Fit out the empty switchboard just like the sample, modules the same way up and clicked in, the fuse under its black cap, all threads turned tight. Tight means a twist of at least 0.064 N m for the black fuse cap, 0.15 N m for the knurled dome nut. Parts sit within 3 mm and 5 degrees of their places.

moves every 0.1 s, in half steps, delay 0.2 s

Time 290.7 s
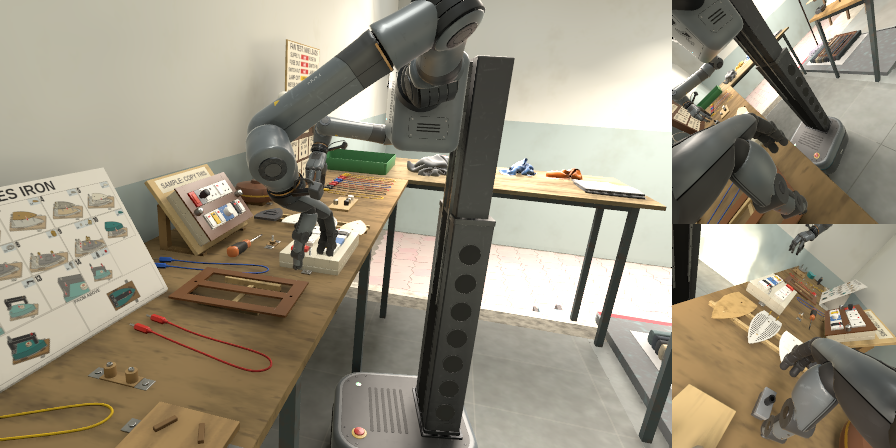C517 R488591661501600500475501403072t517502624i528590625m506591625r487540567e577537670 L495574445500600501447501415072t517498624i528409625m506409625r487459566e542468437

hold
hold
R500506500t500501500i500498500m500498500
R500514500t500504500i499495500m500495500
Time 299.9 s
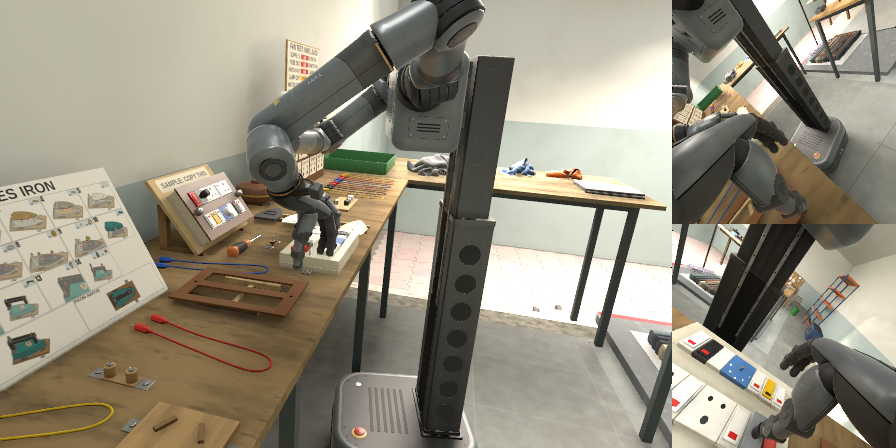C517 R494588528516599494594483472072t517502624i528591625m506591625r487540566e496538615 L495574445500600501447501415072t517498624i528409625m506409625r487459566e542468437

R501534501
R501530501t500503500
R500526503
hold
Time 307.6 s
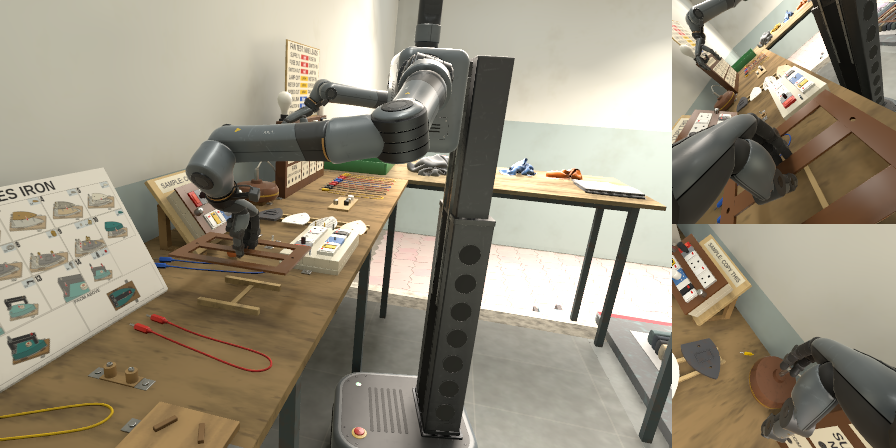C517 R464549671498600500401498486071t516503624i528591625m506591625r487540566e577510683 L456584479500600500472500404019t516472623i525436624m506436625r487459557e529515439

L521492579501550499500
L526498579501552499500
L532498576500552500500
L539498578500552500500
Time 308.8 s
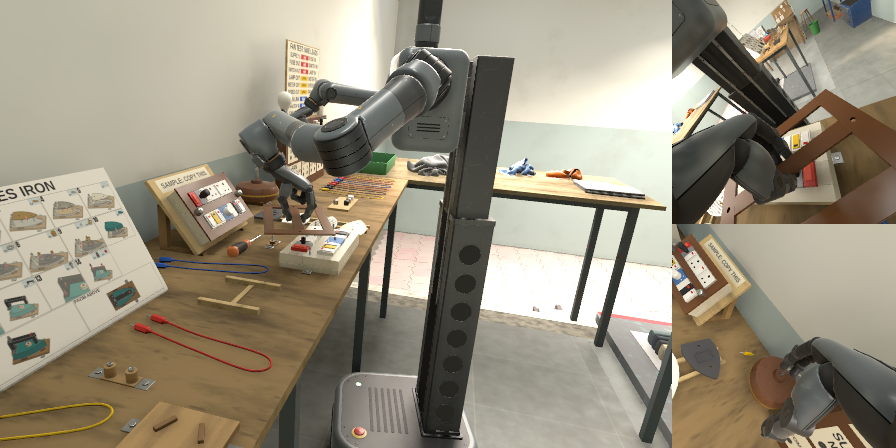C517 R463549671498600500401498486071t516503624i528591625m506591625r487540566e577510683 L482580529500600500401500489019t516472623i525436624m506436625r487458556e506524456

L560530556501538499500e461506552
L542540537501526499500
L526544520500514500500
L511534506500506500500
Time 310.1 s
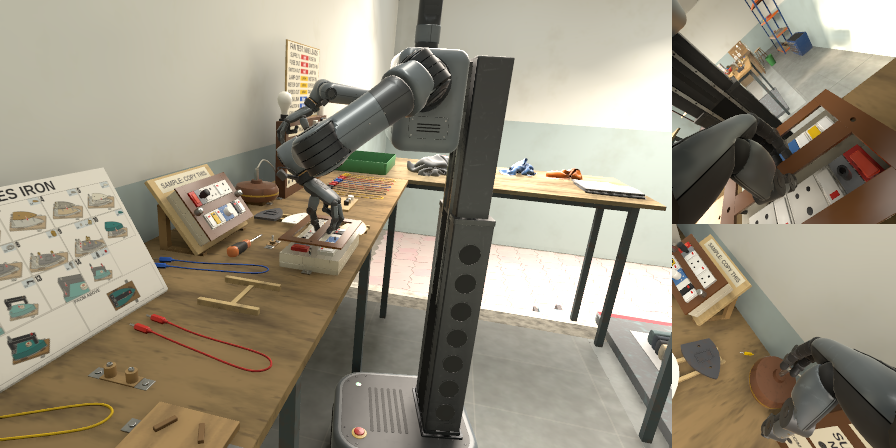C517 R464549671498600500401498486071t516503624i528591625m506591625r487540566e577510683 L498593544501600501403501526019t516472623i525436624m506436625r487458556e495528471

hold
hold
hold
L501500499
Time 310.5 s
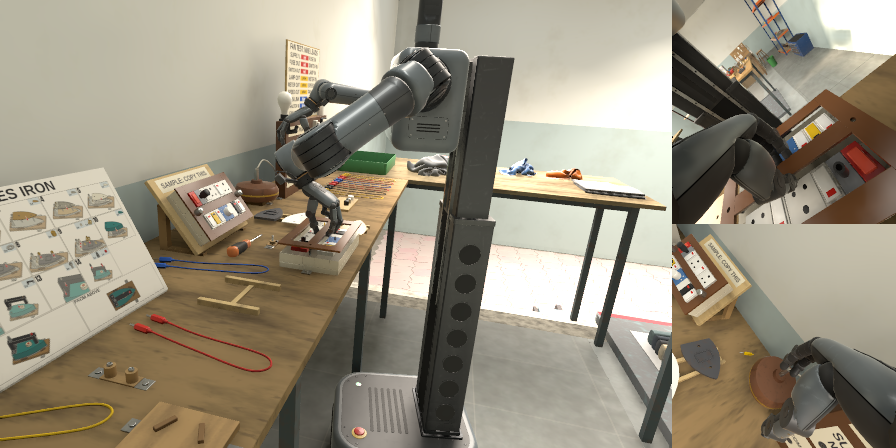C517 R463549671498600500401498486071t516503624i528591625m506591625r487540566e577510683 L498595544503600501403502526019t516472623i525436624m506436625r487458556e496529471

hold
L501500501501502499500t504476492r500499500
hold
L500500500500500500500
L500504500
L500506500
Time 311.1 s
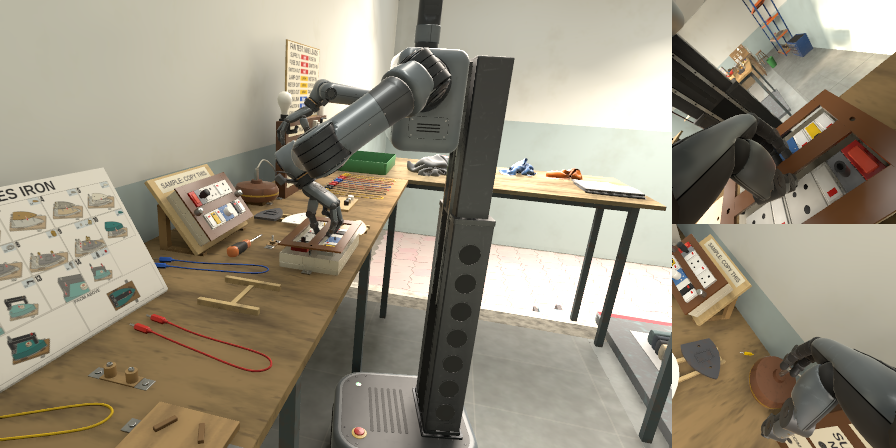C517 R463549671498600500401498486071t516503624i528591625m506591625r487540566e577510683 L498595545503600502404503526019t517472623i525436624m506436625r486457556e496529471

L500508500
L501506499
L501506499
hold
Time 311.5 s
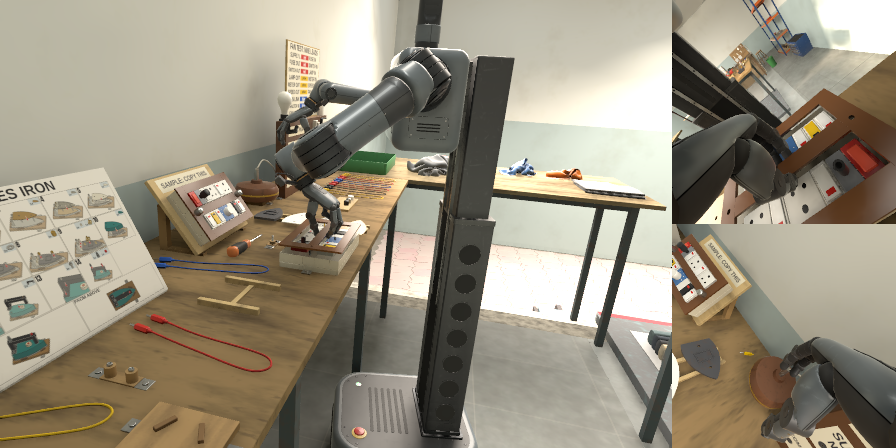C517 R464549671498600500401498486071t516503624i528591625m506591625r487540566e577510683 L498596545503600501404502526019t517472623i525436624m506436624r486457556e496529472

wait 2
L500502500
L500496500
L501494499
L499492499
L500492500
hold
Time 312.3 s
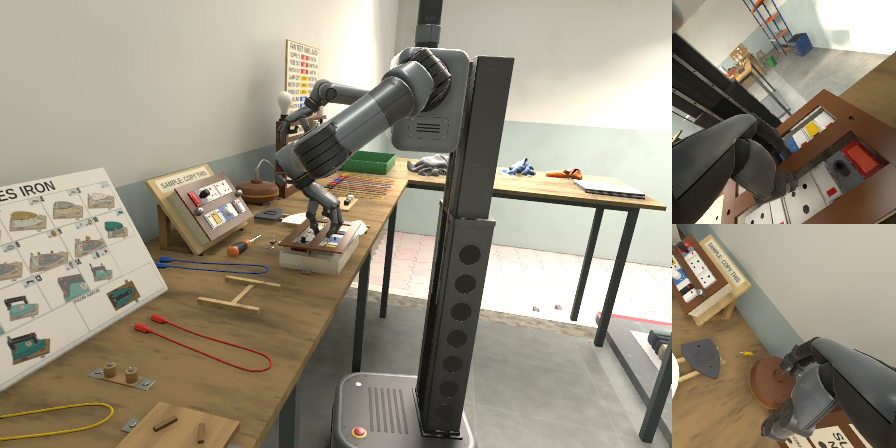C517 R463549671498600500401498486071t516503624i528591625m506591625r487540566e577510683 L498595545503600501404502526019t517472623i525436624m506436624r486457556e496529471

hold
hold
L499500499499502501500
L499500499499504501500
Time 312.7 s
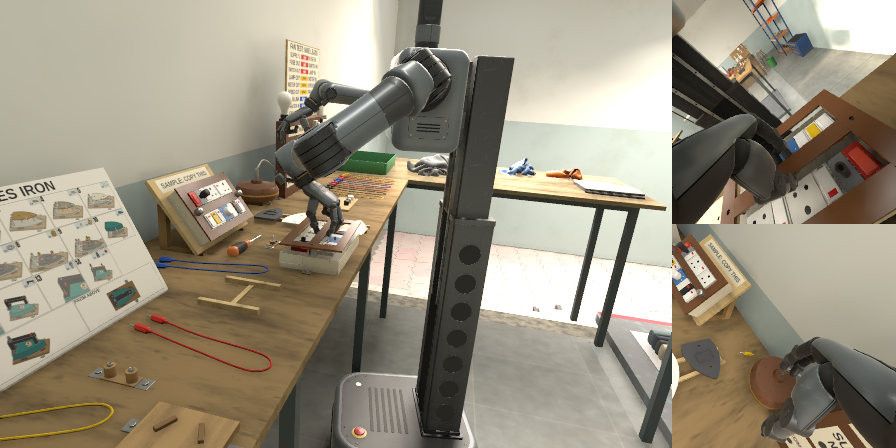C517 R464549671498600500401498486071t516503624i528591625m506591625r487540566e577510683 L498594545503600501404502526019t517472623i525436624m506436624r486457556e496529471

L500500500499504501500
hold
hold
hold
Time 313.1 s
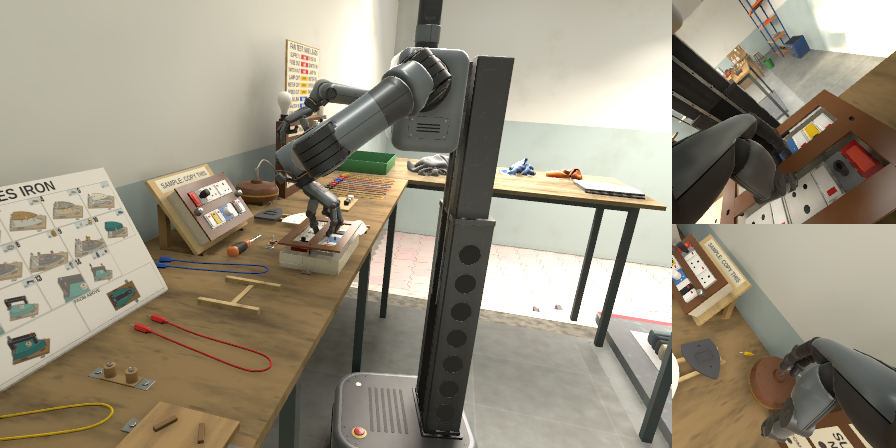C517 R463549671498600500401498486071t516503624i528591625m506591625r487540566e577510683 L498595544502600500404502529019t517472623i525436624m506436624r486457556e495529472

L501500501
hold
Lt502476492m500512495
L500500500
L500502500
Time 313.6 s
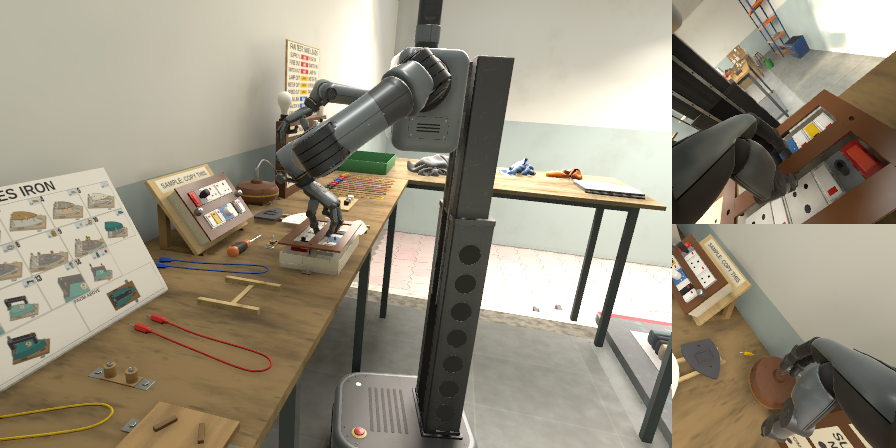C517 R463549671498600500401498486071t516503624i528591625m506591625r487540566e577510683 L498595545502600500404502528019t517472623i525436624m506436624r486457556e495529472

L500506500
L500508500
L500508500
hold
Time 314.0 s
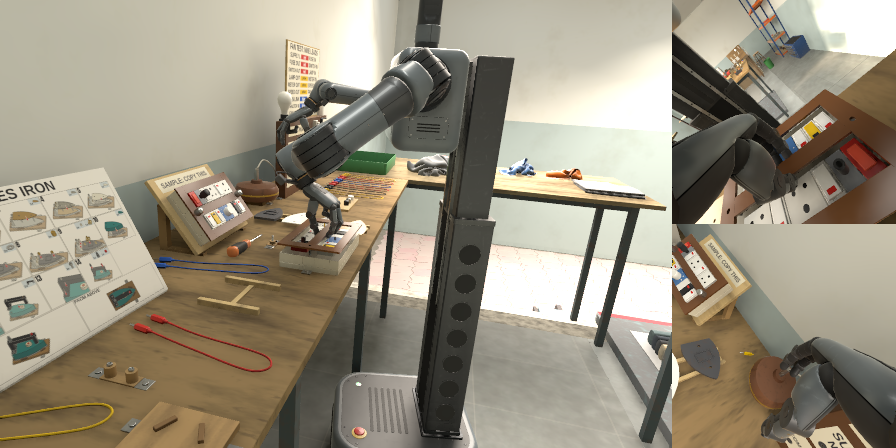C517 R463549671498600500401498486071t516503624i528591625m506591625r487540566e577510683 L498596545502600500404502528019t516472623i525436624m506436625r486457556e495529472

L501502499
hold
hold
L500498500
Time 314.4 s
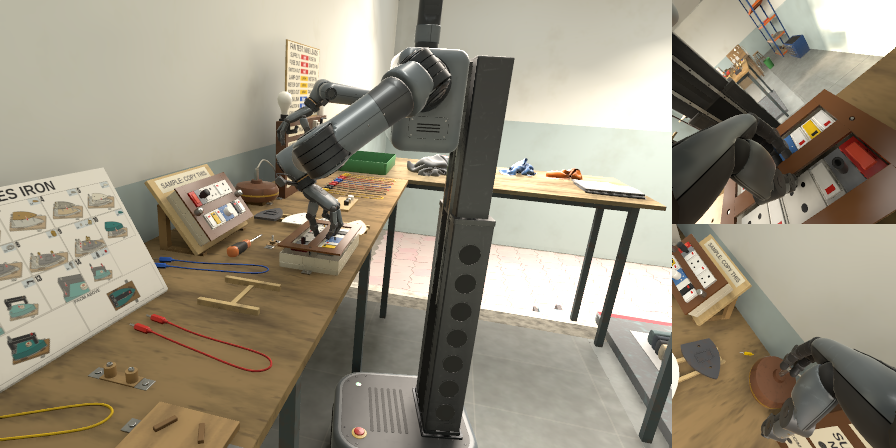C517 R463549671498600500401498486071t516503624i528591625m506591625r487540566e577510683 L498597545502600500404502528019t516472623i525436624m506436625r486457556e495530473

L500494500
L500490500
L500488500
L500488500
L500492500
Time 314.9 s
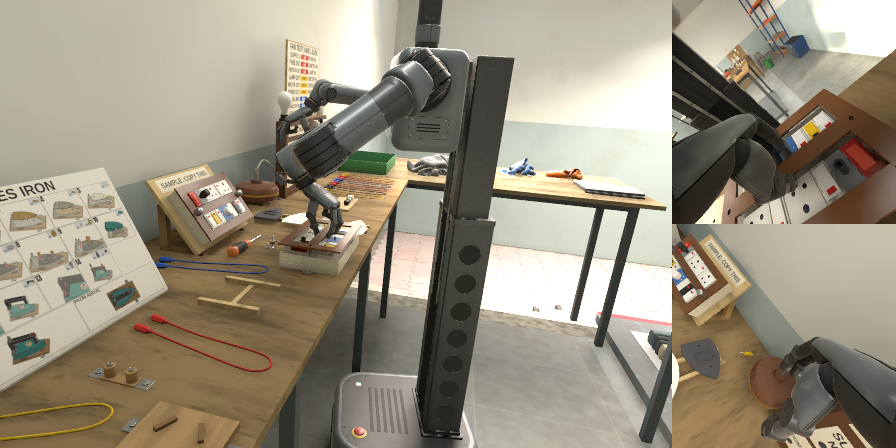C517 R463549671498600500401498486071t516503624i528591625m506591625r487540566e577510683 L498595545502600500404502528019t516472623i525436624m506436625r486457556e495529472

L500496500
hold
hold
L501502499
L500502497501498499500
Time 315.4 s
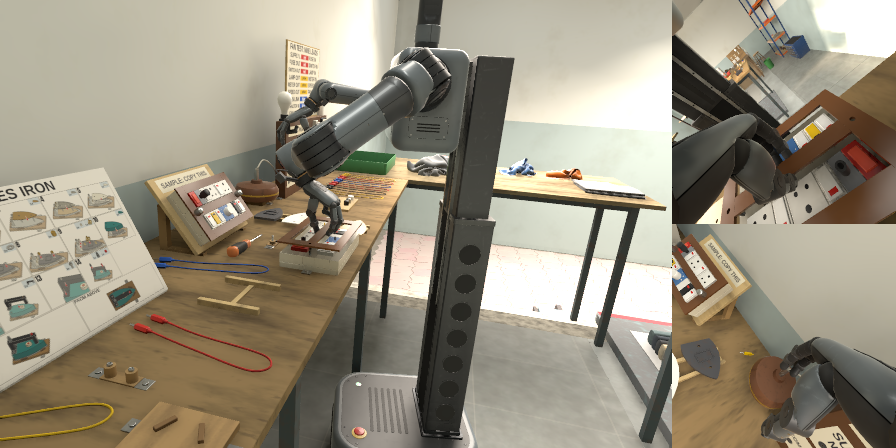C517 R463549671498600500401498486071t516503624i528591625m506591625r487540566e577510683 L498594545502600500404502528019t516472623i525436624m506436625r486457556e495529472

hold
L500500500
hold
hold
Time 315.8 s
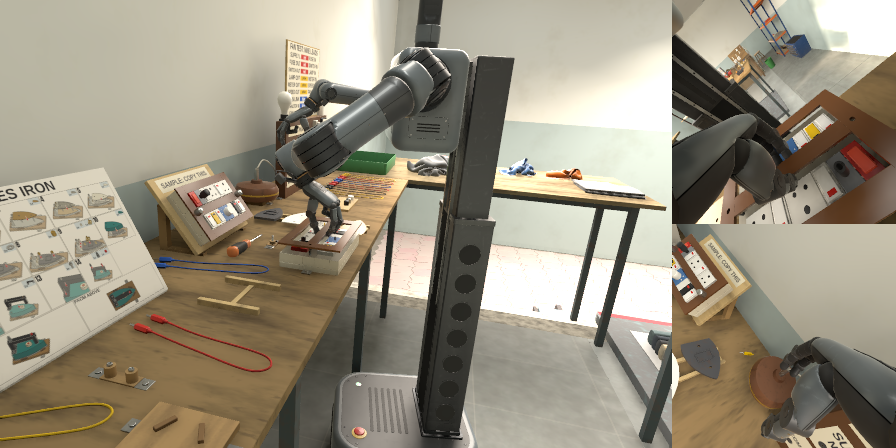C517 R463549671498600500401498486071t516503624i528591625m506591625r487540566e577510683 L498594544503600501404502528019t516472623i525436624m506436625r486457556e495529472

L500500500
L500500500499498501500
hold
L500500500500500500500
L500502500
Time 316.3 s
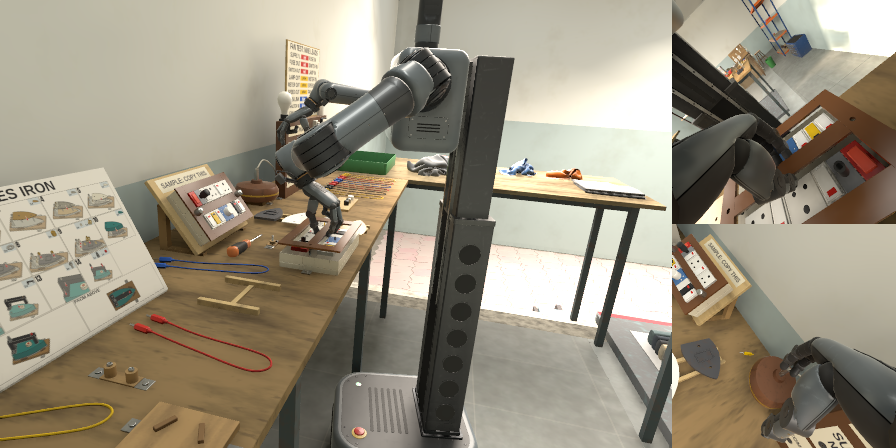C517 R463549671498600500401498486071t516503624i528591625m506591625r487540566e577510683 L498595544502600500404502527019t516472623i525436624m506436625r486457556e495529472

hold
L500506500
L500508500
L501506499
